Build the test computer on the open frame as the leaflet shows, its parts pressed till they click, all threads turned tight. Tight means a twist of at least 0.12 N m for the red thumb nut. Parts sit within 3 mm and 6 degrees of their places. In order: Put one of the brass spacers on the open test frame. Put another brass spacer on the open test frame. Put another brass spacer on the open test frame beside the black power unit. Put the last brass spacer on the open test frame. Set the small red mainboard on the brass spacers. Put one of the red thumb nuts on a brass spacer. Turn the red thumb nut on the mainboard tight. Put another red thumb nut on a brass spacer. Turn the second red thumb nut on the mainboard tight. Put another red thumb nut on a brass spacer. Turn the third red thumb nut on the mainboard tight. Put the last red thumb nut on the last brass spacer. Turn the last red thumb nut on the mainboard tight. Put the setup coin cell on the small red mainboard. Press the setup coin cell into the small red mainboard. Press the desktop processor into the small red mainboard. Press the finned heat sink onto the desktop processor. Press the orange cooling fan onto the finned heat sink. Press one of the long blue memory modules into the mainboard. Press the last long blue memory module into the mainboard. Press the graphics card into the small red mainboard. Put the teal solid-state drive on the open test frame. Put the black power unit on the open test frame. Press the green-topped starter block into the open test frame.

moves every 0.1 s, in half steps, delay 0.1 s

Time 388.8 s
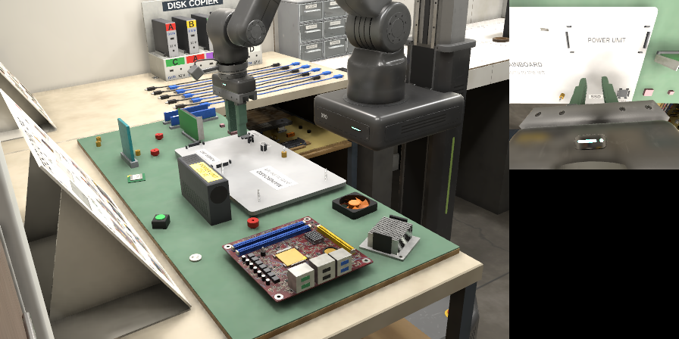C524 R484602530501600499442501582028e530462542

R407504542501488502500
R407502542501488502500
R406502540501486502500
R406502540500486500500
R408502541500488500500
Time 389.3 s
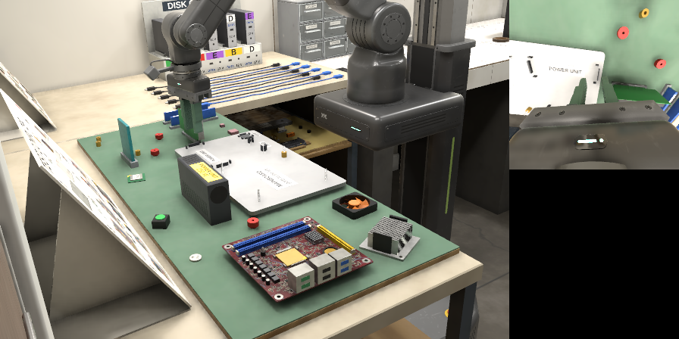C524 R458603541500600500432500574028e514469548

R408502541501488502500
R406504540501486502500
R406504540501486502500
R406502540501488502500
R407502539500488500500
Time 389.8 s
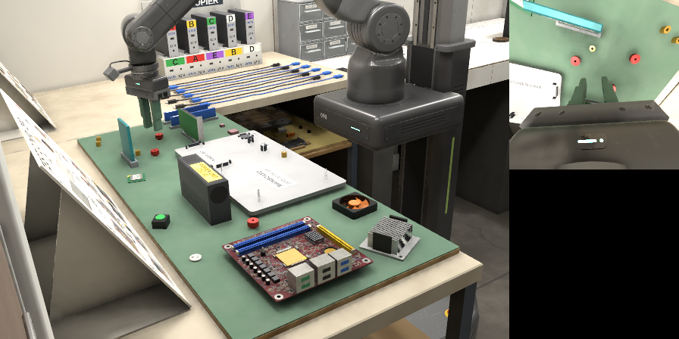C524 R432604553501600500424500565028e500479554

R407502539500490500500
R406502540499490503500
R408504541499490503500
R417506536501492502500
R426510531501492502500
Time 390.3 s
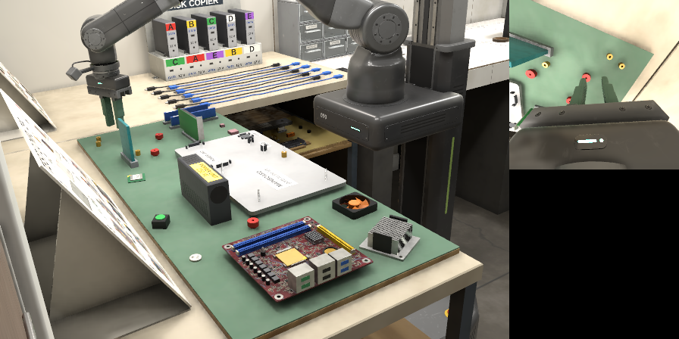C524 R406605564501600500418501557028e486495560

R442514524
R460518518500498500500
R478516510500498500500
R493514504
R500506500
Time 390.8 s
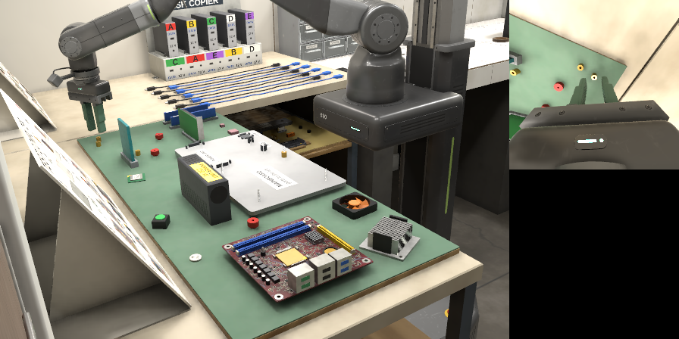C524 R394610569501600500416501554028e477510563

hold
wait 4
R503496498
R505496497
hold
hold
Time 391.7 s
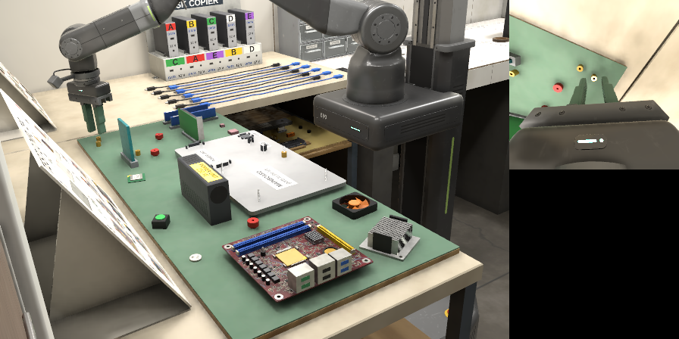C524 R394610569501600500416500554028e477510563

hold
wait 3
R503510501
R501520502
R500522500
R502516499
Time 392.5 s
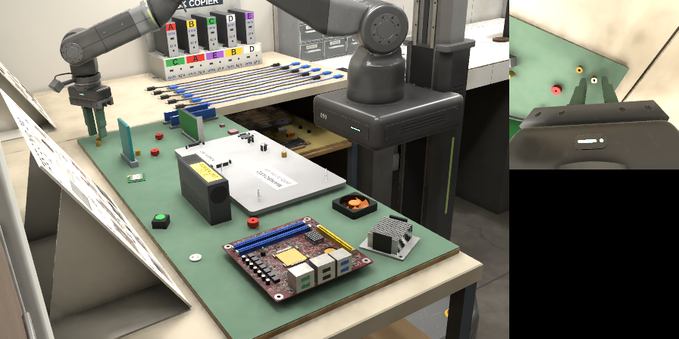C524 R394614569501600500416501554028e476512563

R503512498
hold
R502502499
R503500501500500500472
hold
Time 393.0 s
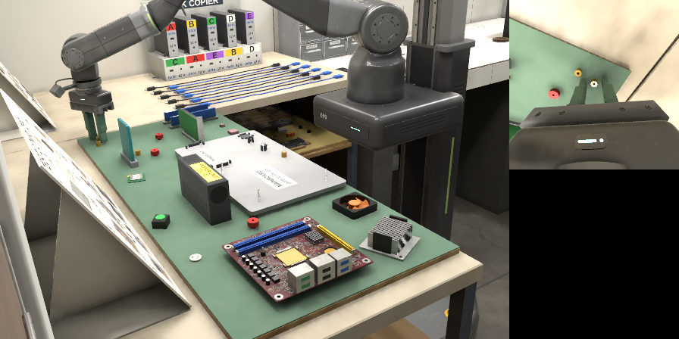C524 R394616569501600500416500554028e475514563

hold
hold
hold
hold
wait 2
R503486498
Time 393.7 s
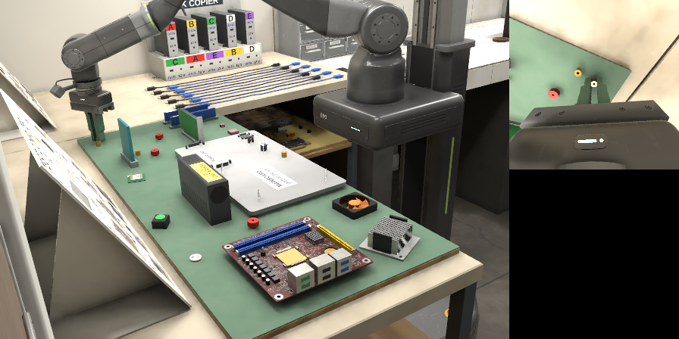C524 R394616569501600500416501554010e475514563

R507474496
R524464486
R545462474
R567466459
R584476450
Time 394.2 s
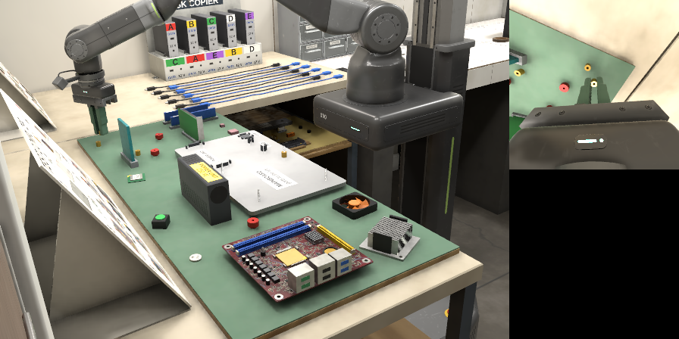C524 R398610566500600500416500554010e479505562

R591484446
R593490445500500500500
R594492444
R594492444
R593492445
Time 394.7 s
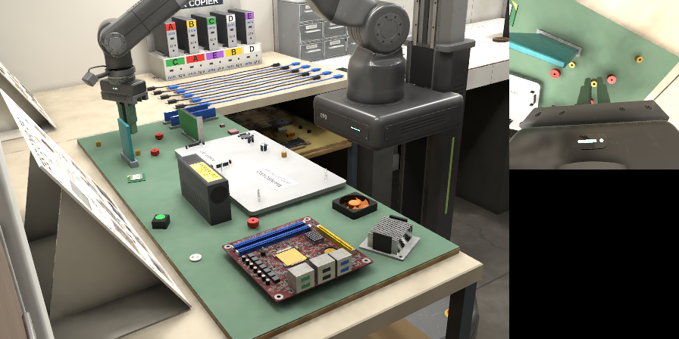C524 R422606551500600500416500554010e493487554

R594494446
R594494446
R593492445
R593492445
R593492445
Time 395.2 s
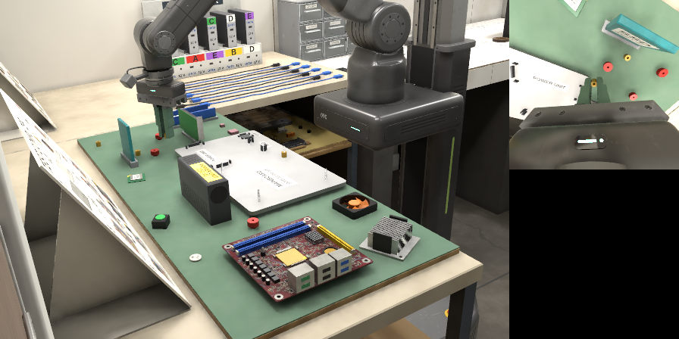C524 R447605536500600500416500554010e507475545

R593494445
R594494446
R592492447
R591492446
R593494445
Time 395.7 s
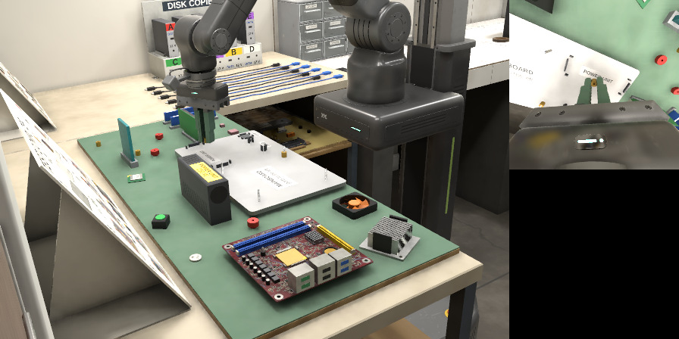C524 R472603521500600500416500554010e522468537

R593494445
R592494447
R592492447
R592492447
R592492447
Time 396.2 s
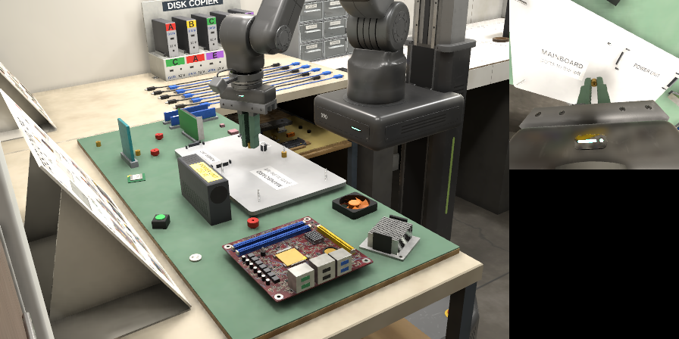C524 R497601506500600500416500554010e538463530

R591494446
R591496446
R584498450
R576502456
R561508465
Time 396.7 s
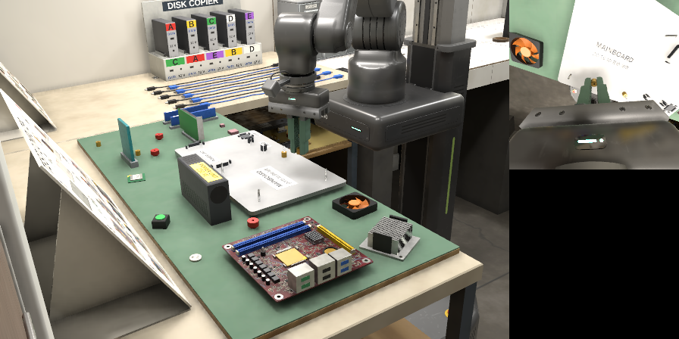C524 R522600491500600500416499554010e554461525

R543514475
R524516486
R511514496
R503508501
hold
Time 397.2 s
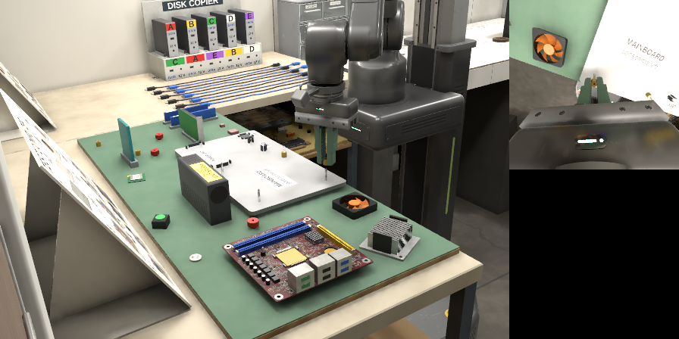C524 R532604485500600500416500554010e559464519

hold
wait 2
R499498503
R498498504
R496500505
R498500504
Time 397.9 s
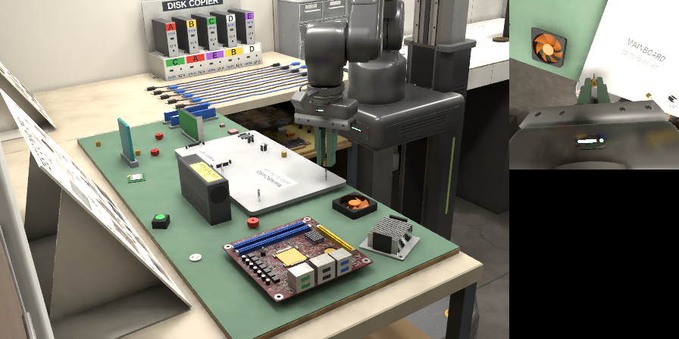C524 R532604485500600500416500554010e559464519

hold
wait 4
R501502502
R503508501
R501514502
R501518502
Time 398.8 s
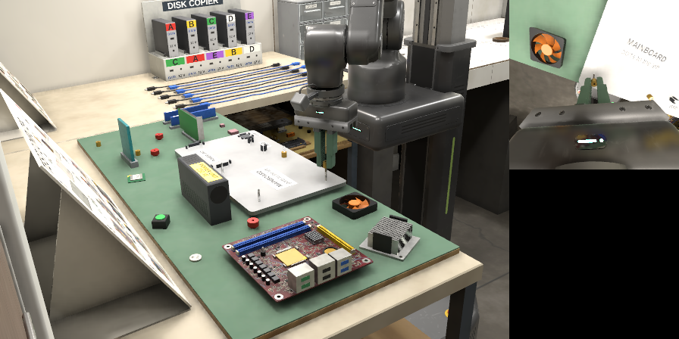C524 R532606485500600500416500554010e558464518

R499518503
R499518503
R501520502
R501518502
R501512502
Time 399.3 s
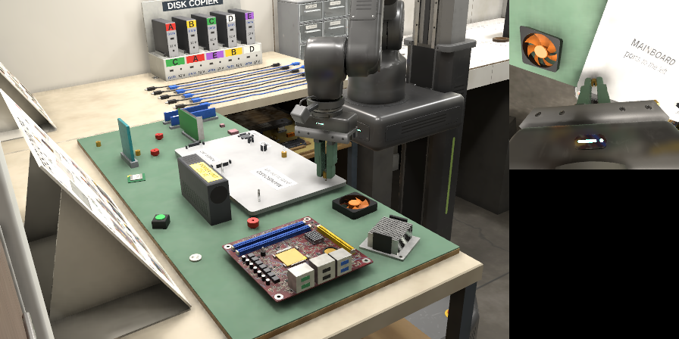C524 R532611485500600500416500554010e557468514

R499506503
R499502503
hold
hold
R499500503500500500512
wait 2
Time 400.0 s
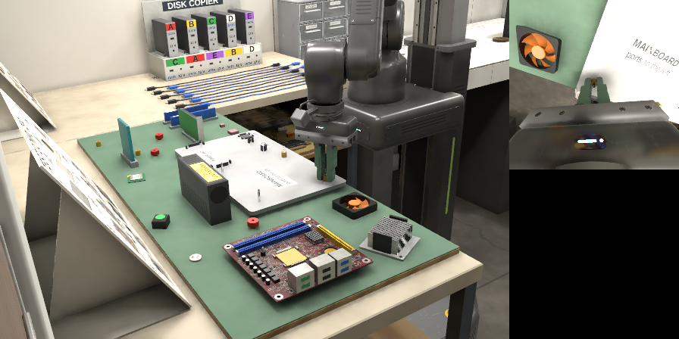C524 R532613485500600500416500554010e556469512

hold
hold
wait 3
R501486502
R499474503
R491460508
